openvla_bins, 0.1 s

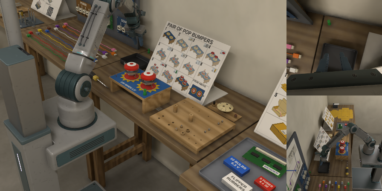R -27 -296 1851, 17 64 75, 85 29 -44, 30. Base. Camera 821, 1 -85 -53

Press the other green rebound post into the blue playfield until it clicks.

131 123 143 130 127 127 69 128 128 128
